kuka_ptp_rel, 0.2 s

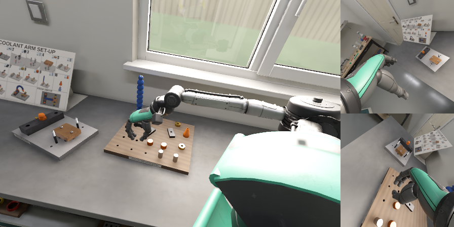R joints 97 101 -95 120 87 -45 -3, 445 -380 95, 1 -1 -100, 93 38 1, 18, tips 16 34 122, 23 66 124, 6 67 124, -10 40 64, -22 39 58. L joints 122 -4 -49 55 51 -112 45, 556 -38 488, 0 0 -100, -100 0 0, 96, tips 15 12 123, 21 -106 124, 4 -106 125, -13 -107 122, -28 -104 102. Torso joints 200. Base. Head -53 26. Camera 135 -74 488, 45 -72 -53, -79 -60 14

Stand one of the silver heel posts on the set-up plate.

R: PTP_REL {A1 0.15, A2 8.71, A3 -0.68, A4 3.01, A5 5.28, A6 -0.62, A7 -9.42}
R: GRIP(35.4)
R: SET_thumb({thumb_x -1.1, thumb_y -10.8, thumb_z 2.3})
R: SET_index({index_x 0.6, index_y 5.4, index_z 0.8})
R: SET_middle({middle_x 0.0, middle_y 5.2, middle_z 1.3})
R: SET_ring({ring_x -0.1, ring_y -0.1, ring_z 2.1})
R: SET_little({little_x -0.2, little_y -0.7, little_z 2.5})
L: PTP_REL {A1 -0.02, A2 0.05, A3 0.01, A4 0.04, A5 0.01, A6 0.00, A7 -0.01}
